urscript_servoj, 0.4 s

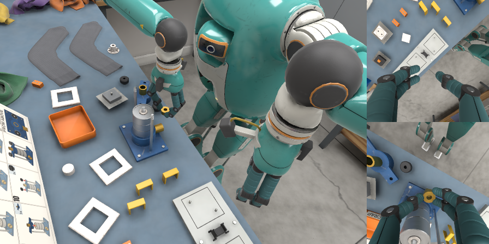R joints 105 22 -79 107 88 -85 -16, 316 86 94, -1 0 -100, -56 83 0, 15, tips 0 -16 145, 12 16 146, -12 15 146. L joints 6 93 35 120 -75 110 -100, 315 424 242, 0 0 -100, -72 -70 0, 30, tips 0 24 145, 12 -24 147, -12 -24 147. Torso joints 449. Base. Camera 560 542 629, -38 -55 -75, -88 45 12
servoj([1.8356, 0.3759, -1.3775, 1.8735, 1.5387, -1.4844, -0.2846]) # right
rq_move(226) # right
set_thumb([0.000, -0.016, 0.145]) # right
set_index([0.012, 0.016, 0.146]) # right
set_middle([-0.012, 0.015, 0.146]) # right
servoj([0.1032, 1.6185, 0.6163, 2.0971, -1.3036, 1.9172, -1.7461]) # left
rq_move(193) # left
set_thumb([0.000, 0.024, 0.145]) # left
set_index([0.012, -0.024, 0.147]) # left
set_middle([-0.012, -0.024, 0.147]) # left
set_torso([0.449])
set_base([0.000, 0.000, 0.0000])

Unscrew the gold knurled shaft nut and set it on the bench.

servoj([1.7467, 0.3332, -1.4862, 1.8899, 1.4062, -1.4103, 0.0292]) # right
rq_move(255) # right
set_thumb([0.000, 0.004, 0.136]) # right
set_index([0.012, 0.001, 0.140]) # right
set_middle([-0.012, 0.000, 0.140]) # right
servoj([0.1040, 1.6177, 0.6202, 2.0975, -1.3027, 1.9200, -1.7453]) # left
set_thumb([0.000, 0.025, 0.145]) # left
set_index([0.012, -0.024, 0.146]) # left
set_middle([-0.012, -0.024, 0.146]) # left
